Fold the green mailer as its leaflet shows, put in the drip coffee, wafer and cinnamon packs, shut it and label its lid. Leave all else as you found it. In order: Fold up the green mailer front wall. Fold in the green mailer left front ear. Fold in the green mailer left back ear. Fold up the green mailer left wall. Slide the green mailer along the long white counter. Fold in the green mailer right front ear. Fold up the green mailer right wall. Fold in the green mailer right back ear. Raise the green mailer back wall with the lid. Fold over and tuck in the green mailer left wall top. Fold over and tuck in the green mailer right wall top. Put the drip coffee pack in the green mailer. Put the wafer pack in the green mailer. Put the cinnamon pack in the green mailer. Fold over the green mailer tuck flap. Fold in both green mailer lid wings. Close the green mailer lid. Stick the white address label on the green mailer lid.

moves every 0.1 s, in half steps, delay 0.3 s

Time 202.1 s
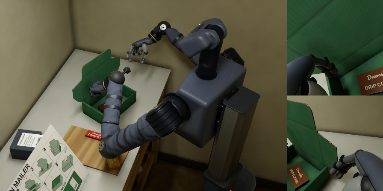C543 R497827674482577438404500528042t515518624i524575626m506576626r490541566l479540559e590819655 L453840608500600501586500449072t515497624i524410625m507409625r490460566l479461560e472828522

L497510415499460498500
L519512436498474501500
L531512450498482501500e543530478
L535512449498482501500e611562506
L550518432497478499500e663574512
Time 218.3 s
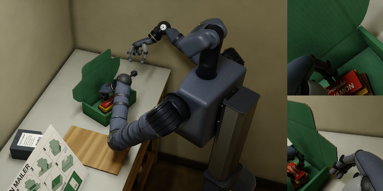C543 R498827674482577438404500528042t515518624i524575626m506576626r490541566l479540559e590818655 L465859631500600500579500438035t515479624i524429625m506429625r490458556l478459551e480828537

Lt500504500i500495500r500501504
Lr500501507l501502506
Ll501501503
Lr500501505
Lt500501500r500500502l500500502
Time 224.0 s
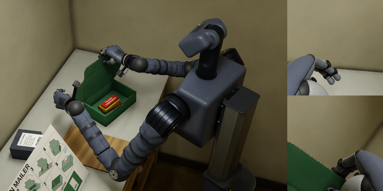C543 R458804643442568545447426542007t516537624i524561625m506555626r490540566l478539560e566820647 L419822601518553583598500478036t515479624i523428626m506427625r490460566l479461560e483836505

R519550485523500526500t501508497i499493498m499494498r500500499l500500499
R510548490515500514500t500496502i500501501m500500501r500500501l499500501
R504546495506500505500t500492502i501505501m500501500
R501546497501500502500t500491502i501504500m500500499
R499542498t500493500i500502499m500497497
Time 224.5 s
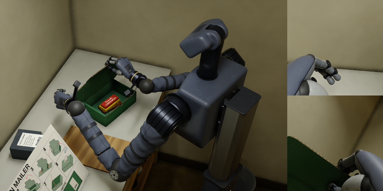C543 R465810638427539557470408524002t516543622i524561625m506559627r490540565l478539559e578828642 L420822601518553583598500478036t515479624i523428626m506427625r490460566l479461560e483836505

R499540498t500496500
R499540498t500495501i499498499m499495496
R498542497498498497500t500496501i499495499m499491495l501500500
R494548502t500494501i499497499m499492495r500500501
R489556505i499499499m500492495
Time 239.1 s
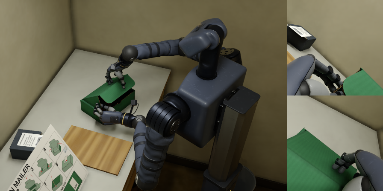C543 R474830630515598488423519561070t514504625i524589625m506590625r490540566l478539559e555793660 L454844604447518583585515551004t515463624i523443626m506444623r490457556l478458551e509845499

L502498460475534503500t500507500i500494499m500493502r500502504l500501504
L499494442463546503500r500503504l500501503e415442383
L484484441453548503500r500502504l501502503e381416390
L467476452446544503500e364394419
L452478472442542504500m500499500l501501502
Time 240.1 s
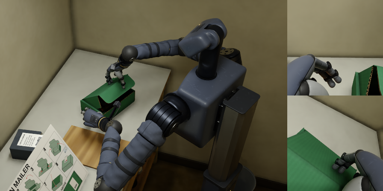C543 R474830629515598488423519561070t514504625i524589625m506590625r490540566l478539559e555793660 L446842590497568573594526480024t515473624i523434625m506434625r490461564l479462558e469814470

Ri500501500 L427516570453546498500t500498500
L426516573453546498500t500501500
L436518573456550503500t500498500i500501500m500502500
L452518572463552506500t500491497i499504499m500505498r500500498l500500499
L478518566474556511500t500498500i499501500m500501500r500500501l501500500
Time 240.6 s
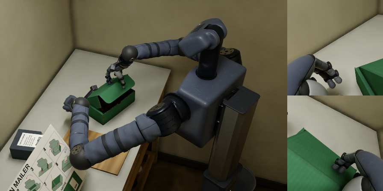C543 R474830629515598488423519561070t514504625i524589625m506590625r490540566l478539559e555793660 L427847604521592533577506436019t515469624i524435625m506436625r490460566l479461559e448796493

Ri500499500 L507518560489564515500t500493498i499504499m500503499r500500499l500500499
L529520553501566519500t500504501i500499500m500499500r500500501l500500501
L542520547512566521500t500497499i500502499m500503499r500500499l500500499
L549518544515566519500t500506502i501499501m500498501r500500501l500500501
L554518543514564517500
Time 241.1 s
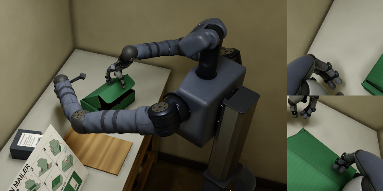C543 R474830630515598488423519561071t514504625i524590625m506590625r490540566l478539559e555793660 L418852622518598493530488405009t515463623i523438624m506439624r490460565l479461559e448791532

R500500500m500499500 L556514546512558514500
L554512548507548507500
L553508549504538502500
L550506548501532502500
L538504537500522500500
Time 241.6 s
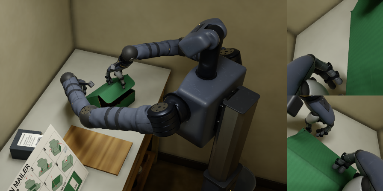C543 R474830630515598488423519561070t514504625i524590625m506590625r490540566l478539559e555793660 L431857635501600500474500403016t515469625i524437625m506438625r490460566l478461560e455796544

L519500516500510500500
hold
L498500497
hold
Rm500499501
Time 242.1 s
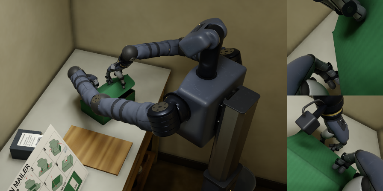C543 R474830630515598488423519561070t514504625i524589625m506589625r490540566l478539559e555793660 L441858644500600500455500411016t515469625i524437625m506438625r490460566l478461560e462794555

hold
hold
L502500499
hold
Rm500499500
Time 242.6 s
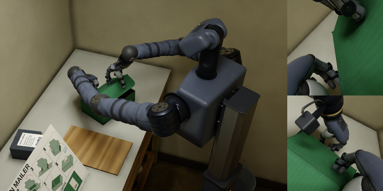C543 R474830630515598488423519561070t514504625i524589625m506589626r490540566l478539559e555793660 L441858644500600500455500411016t515469625i524437625m506438625r490460566l478461560e462794555

Rm500499499 L500498500
hold
R500502500501500502500t501502500i500498500m500497500
R500506500510502510500t501506500i500497500m500497500r500500499 L500500500
R500510500516502520500t501509500i500496500m500496500r500501498l501500498
R500512500521502527500t500506500i500498500m500498500r500500497e519510506
R498512501525504529500t500507500i500496500m500496500r500501498
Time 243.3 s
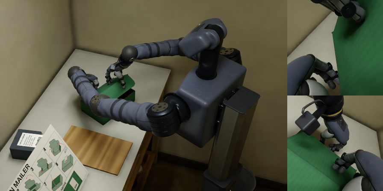C543 R474830630514598489423518561069t515505625i524589625m506589625r490540566l478539559e555793660 L441858644500600500455500411016t515469625i524437625m506438625r490460566l478461560e462794555

R497512502525504529500t500507500i500496500m500496500
R497514502521502527500i500496500m500496500
R498514501519500524500t501506500i500496500m500496500
R498512501519500521500t501506500i500495500m500496500
R500514500519500521500t501506499m500496499
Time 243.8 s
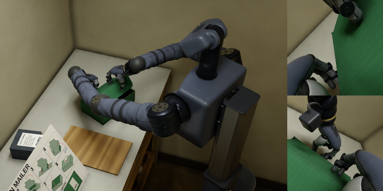C543 R472833631488599510424485563054t514513624i524582625m506583625r490541563l479540557e561797661 L441858644500600500455500411017t515469625i524437625m506438625r490460566l478461560e462795555

R500516500519502524500t501506499i500496499m500496499e511518495
R505528497525502529500t501505499i500496499m500496499e516528491
R509536492528500534500t501504500i500496500m500496500e517536486
R509528492519498524500t501504500r500500499l500500499
hold
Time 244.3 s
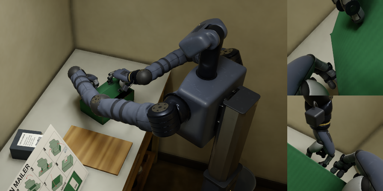C543 R472835631468591527431458559042t514520624i524577625m506577625r490541563l479540557e564803659 L441858644500600500455500411017t515469625i524437625m506438625r490460566l478461560e462794555

Rt501504500i499496500m500496500
Rr500500498l500500499 Lt500499499
Rl500501498
R498506501t501503500i500498500m500498500
R502522496498500497500t500501500i500499500m500499500r500500501l500500501 Lt501500500
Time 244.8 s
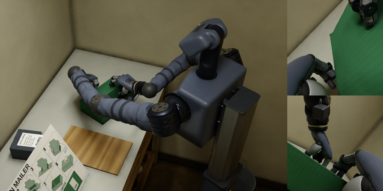C543 R473839630456582536437443553039t514521624i524575626m506575625r490541562l479540556e566806658 L441858644500600500455500411017t515469625i524437625m506438625r490460566l478461560e462794555

R509538492494498492500t500500499i500501500m500501500 L495500496500498500500
R509534492489498484500t500499500i500502500m500503500 L473494478500486500500e471500462
R508522494481500476500t500503500i500501500m500501500 L449488455500470500500t501501501e450502427
R504510495480500475500t500502500i500501500m500500499 L429484435500460500500e444500405
R504508492480500475500t500497500i500505500m500503500r500500501 L421482423502454499500
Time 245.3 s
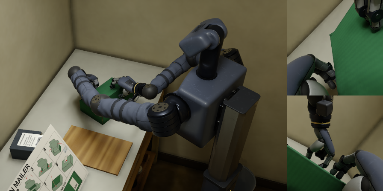C543 R474843629458584534435445553043t514518624i523575626m506575625r490541562l478540556e567808658 L441858644500600500455500411016t514468624i524437625m506438625r490460566l478461560e462795555

R509510492480500475500t501494500i500505500m500504500r500500502l500500501 L423480419503448498500
R510512493479500473500i500504499l500500502e491486504 L431480417506446498500
R508520494477500474500i500501500r500500502e492488503 L447482408514442500500
R507522493480500478500i500499500r500500502 L465486400522438500500t500503500i500497500m500497500
R505516494488500486500m500496500l501500501 L486488398528438498500
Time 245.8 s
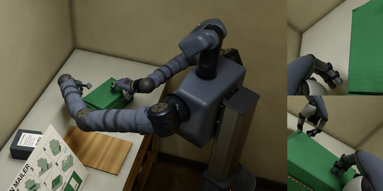C543 R477847627477596519426471561051t514516624i523581626m506583625r490541563l478540557e566806658 L423853627500600501491501400017t515469625i524437625m506437625r490460566l478461560e449794531

R502504499495498493500i500498500l501499502 L498488402530440499500
R505484511498488497500t500503500m500498500l501499501 L502490407530442501500t500503500i500497500m500497500
R506462527497476499500t501509500i500496500m500496500r500500499l500500499 L499494411529444504500
R499454544492468503500t501519497i500491499m500492498r500500497l500500497 L496496416526446514500
R494466555485464503500t500499500i500499500m500499500r499500500l500500499 L495500421523448523500
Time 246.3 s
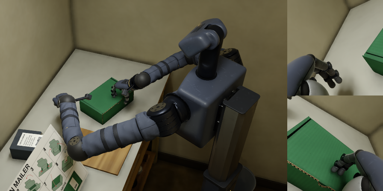C543 R479850625493600505422491562054t515513624i523581625m506584625r490541566l479539559e565803660 L414849598493597523550523416022t515472625i524434625m506435625r490460566l478461560e449797487

R488476564482464502500t499496501i500498500m500496501r500500502l500500502 L492504425520450532500t500502500i500498500m500498500
R484482569479462505500r500500502l500500502e548454530 L490508425517450542500
R479482572477460506500t500501500i500496500m500495500 L485512425513450547500
R480484574477462506500t500503500i500499500m500499500 L485514425512450550500e565566499
R480486570477464506500t501513498i500495499m500495498r500500499l500500499 L486516430511450551500e558562514
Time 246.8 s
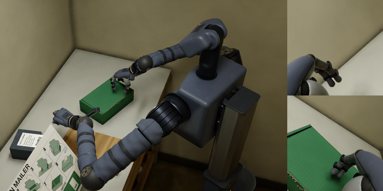C543 R478842636492600494408495539042t515520624i523576625m506579625r490540565l479539558e576795668 L412848579465587534573548451027t515474625i524432625m506432625r490460566l478461560e462807471

R483488560482470505500t500501500i500499500m500498500r500500501l501500500 L486516434510452549500e551558525
R487490541486478505500t501512497i500493499m500493498r500500499l501500499 L491514448507462539500
R495496518t500497501i500499501m500499501r500500501l500500501 L495510472505480521500
R499500503t500504500i500498500m500498500r500500499l500499500
Rt499494501i500502500m500501501r500500501l500500501
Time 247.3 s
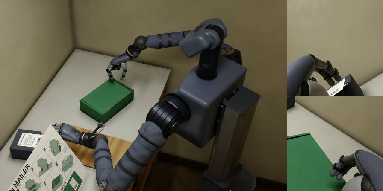C543 R473837655494596471400495505031t515526624i523571625m506572625r490540566l479539559e579787671 L407849557418555515554584490030t515476625i524430625m506431625r490460566l478461560e480825472

R502500499500500500500i500501500
R500500500
hold
hold
hold
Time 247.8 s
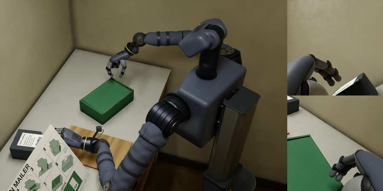C543 R472837656494595469400495502031t515524624i524570625m506570625r490540566l479539560e579787671 L406850555414550511549587494030t515476625i524430625m506431625r490460566l478461560e480826473

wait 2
L477502501t500497500i500501500
L456506503t500492498i499503499m500502499r500500499l501500499
L448506506t500496500i500505500m500505500r499500500l501500500
L454504507
L471502503i500499500m500499500r500500501
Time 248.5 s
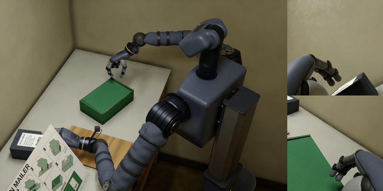C543 R472837656494595469400495502032t515524624i524570625m506570625r490540566l479539560e578787671 L402850555414550511549587494026t515472624i524432625m506431625r490460566l479461559e479826474

Lt501493498i499502499m500502499r500500499l500500499
Lt500500499i500501500m500501500r501500500l500500501
Lt500497500i500503500m500503500l500500501
L500500500i500503501m500503501r500500501
Li500504501m500504501
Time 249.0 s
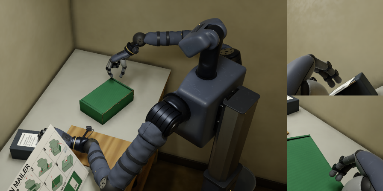C543 R472837656494595469400495502032t515524624i524570625m506570625r490540566l479539560e578787671 L395851556414550511549587494017t516467623i523436625m506435624r490460566l479461559e477826477

Lt500497500i500504500m500504500l500500499
Lt500496501i500506500m500505500
Lt500496501i500506500m500505500
Lt500496500i500506500m500505500
Lt500493500i500507500m500505500
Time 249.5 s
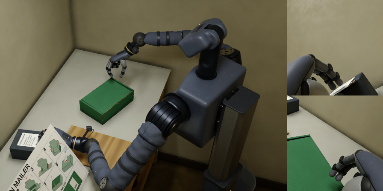C543 R472837656494595469400495502032t515524624i524570625m506570625r490540566l479539560e578787671 L395851556414550511549587494009t515465624i524441626m506441625r490460566l479461560e477826477

Lm500505500
Lt500495498i499503498m500501499r500500499
Lt501489495i498506497m500504497r500500498l500500498
Lt502483492i497509495m500507495r500500497l501500497
Li498510496r500500497
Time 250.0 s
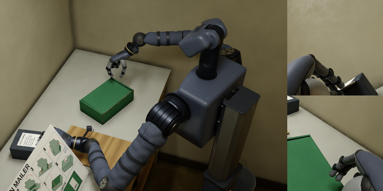C543 R472837656494595469400495502032t515524624i524570625m506570625r490540566l479539560e578787671 L395851556414550511549587494000t515461626i524446626m506446626r490460566l478461559e477826477

Li498510496m499508496r500500497l501499497
Lt501487495r500500497
Lr500500497l500500498
L503500501r500500497l500500498
L504484499
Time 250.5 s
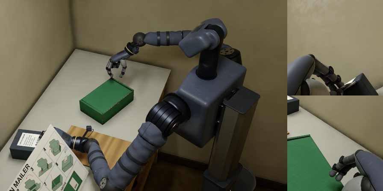C543 R472837656494595469400495502032t515524624i524570625m506570625r490540566l479539560e578787671 L395851556414549511549587494000t516458624i524446626m506446625r490460562l479460555e477826477

L509466499r500499497l500499498
L512452499
L511444498e489482484
L512432497t502491497i498506498m500503499r500499499l500499499e486476480
L513420498e486476480
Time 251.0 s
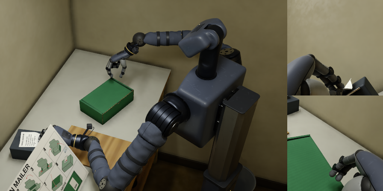C543 R472837656494595469400495502032t515524624i524570625m506570625r490540566l479539560e578787671 L396844556414550511549587494000t515457623i524449625m506449624r490460557l478459552e476824475

L513422498t502490496r499499499e487478485
L513434498m500503498r499499499e488482489
L506462498
L502488499
Lt502489496i498507497r500499500
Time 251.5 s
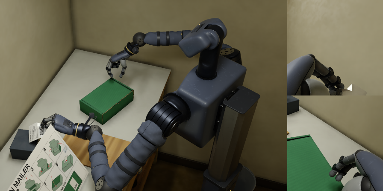C543 R472837656494595469400495502032t515524624i524570625m506570625r490540566l479539560e578787671 L400825556414550511550587494000t515457623i523449625m506449624r490458556l478458551e473818470

L500502500
Lt503488495m500504498
hold
L513500515500502500500
L534500540500508500500
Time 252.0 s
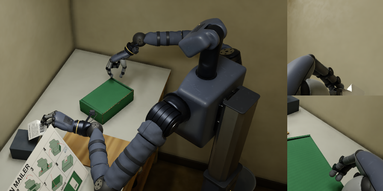C543 R472837656494595469400495502032t515524624i524570625m506570625r490540566l479539560e578787671 L400824556414550511549587494000t515457623i523449625m506449624r490457556l478458551e473818470

L556500564500514500500
L570500578500518500500e506528537
L576500586500520500500e506528544
L577500588500522500500e511530548
L577500588500522500500e513532551
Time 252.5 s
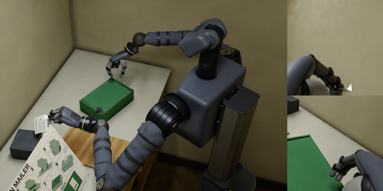C543 R472837656494595469400495502032t515524624i524570625m506570625r490540566l479539560e578787671 L411824568415550519549587489000t515457623i523449625m506449623r490457556l478458551e474823476

L576502586500520500500e513530554
L576502586500520500500e515526557
L577502588500520500500e516524559
L577500588500522500500e517522561
L576502586500522500500e517520561
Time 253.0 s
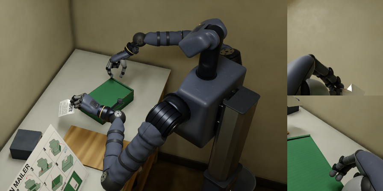C543 R472837656494595469400495502032t515524624i524570625m506570625r490540566l479539560e578787671 L430825590420550533546587481000t515457623i523449625m506449623r490457556l478458551e477830487

L576500586500520500500e519516562
L576500586500520500500e518512565
L572502584502520499500e519510562
L568508577502518499500e522508560
L559510569500512500500e524506556
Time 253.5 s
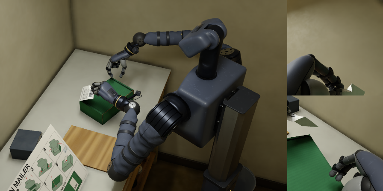C543 R472837656494595469400495502032t515524624i524570625m506570625r490540566l479539560e578787671 L453825617428550548541587472000t515457623i523449625m506449623r490457556l478458551e483836508

L551516557e529506553
L537516540500502500500i499508496
L517508518
hold
hold
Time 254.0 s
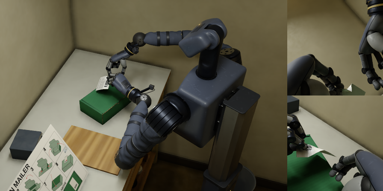C543 R472837656494595469400495502032t515524624i524570625m506570625r490540566l479539560e578787671 L467828634433550554539587468000t515457623i523449625m506449623r490457556l478458551e488838521

hold
hold
L503518498
L505534494
L514542493
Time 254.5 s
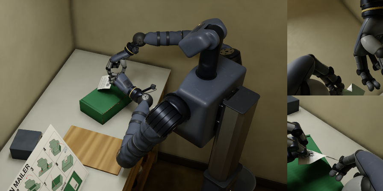C543 R472837656494595469400495502032t515524624i524570625m506570625r490540566l479539560e578787671 L468828635433550555539587468000t515456623i524449625m506449623r490457556l478458551e490838523

L524542493
L525544495499500498500
L521542495498500497500
L518542498497500495500
L513538498
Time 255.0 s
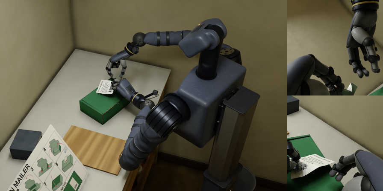C543 R472837656494595469400495502032t515524624i524570625m506570625r490540566l479539560e578787671 L472838634433550555539587468000t515456623i524449625m506449623r490457556l478458551e493840521

L508522497
hold
hold
hold
L495500496500514500500t503489496m500503499e470492482
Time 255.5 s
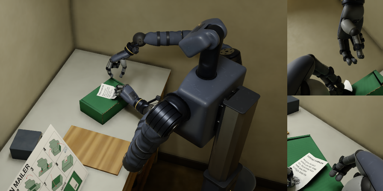C543 R472837656494595469400495502032t515524624i524570625m506570625r490540566l479539560e578787671 L475847633434552554541585467000t515456623i524449625m506449624r490457556l478458551e497841520

L492500491500526500500
L488500486500530500500
L490498485499532498500
L492498488500532500500
L492500491500530500500
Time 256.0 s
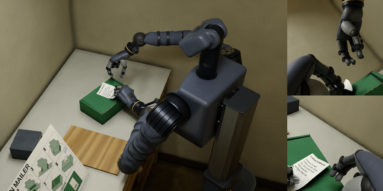C543 R472837656494595469400495502032t515524624i524570625m506570625r490540566l479539560e578787671 L475847632441553561536585462000t516456623i524449625m506448624r490457556l478458551e491840516

L494500495500518500500
hold
hold
hold
hold
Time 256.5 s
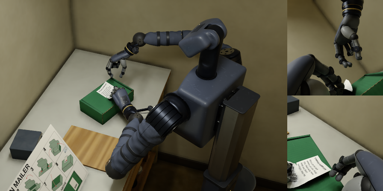C543 R472837656494595469400495502032t515524624i524570625m506570625r490540566l479539560e578787671 L473846630456553573527585455000t516456623i524449625m507448624r490457556l478458551e480835506

R485502486t500503500i500497500m500497500
R471506472t501506499m500497499r500500499l500500499
R458508461t500502500m500497500
R449508455t500503500i500495500m500496500
R447510451
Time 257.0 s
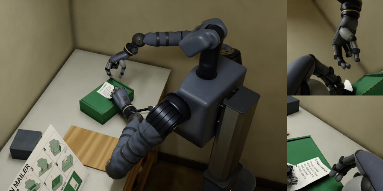C543 R470838654494595469400495502029t515525624i524569625m506569625r490540566l479539560e577788671 L473846630456553573527585455000t516456623i524449625m507448624r490457556l478458551e480835506

R451512453t500506500i500495500m500496500r500500501l500500501
R458516461t500502500i500495500m500496500
R470524470t500502500i500495500m500496500e467506484
R482538481t500502500m500496500
R492544491t500503501
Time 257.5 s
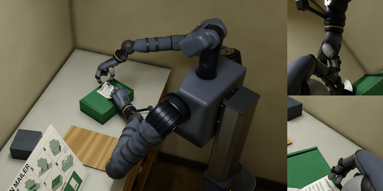C543 R457840642494595469400495502017t515531624i524562625m506563625r490540566l478539560e565790666 L473846630456553573527585455000t516456623i524449625m507448624r490457556l478458551e480835506

R500542500
R503530505t500502500i500498500m500499500r500500499l501500499
R508526504t501508498i499496499m500497500r500500497l501500498
R506526505t499502500i500501500m500501502r500500499l501500500
R506526505m500502502r500500501l500500501
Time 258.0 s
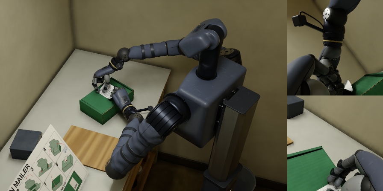C543 R453848638493595469400494502009t515534625i524558625m506557624r490540566l479539560e559794662 L473846630456553573527585455000t515457623i524449625m507448624r490457556l478458551e480835506

Rt499497501m500503504l500500501
Rm500504504 Lt503492497i498506498
Rt499496501 L499498506496496498500t501497499i499502499m500501499
Rt498496501m499505504 L500496510494492495500t500501500i500499500m500499500
Rt498495501m499506505 L499496513491488494500t500502500i500498500m500498500
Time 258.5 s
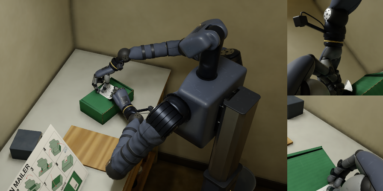C543 R453848638492595469400493502005t516538624i524559625m507556623r490540566l479539560e559794662 L473846630456553573527585455000t516457623i524449625m507448624r490457556l478458551e480835506

L497496514490486492500t500500499i500499500m500499500
Rt499495501m500507505 L497494514490484492500t500501500i500499500m500499500e512504528
L497494514489484491500t500504500i500496500m500496500
Rm500508505 L496496515481480484500t500512501i500490500m500491501r500501502l501502502
L494496516473474475500t499514501m500491501r500502506l501503503
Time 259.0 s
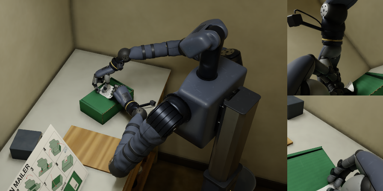C543 R453848638492595469400493502007t515535624i524559625m506556624r490540566l479539560e559794662 L473845631453559565536580452000t516458623i524447625m507446624r490457556l478458551e482836510

Rt499497500m500509505 L494498516466468465500t499513501i500493501r500502506l500502505
Rm500509506 L497500514463468460500t499510500i500496500m500496500r500500502e534496586
Rm500510506 L506502505465478463500t500507500i500497500r500500502l501500503e525492568
L514500493472488470500i500498500r500500502l501500502e518494544
Rt499500500m500511506 L524500486480496475500t501505501
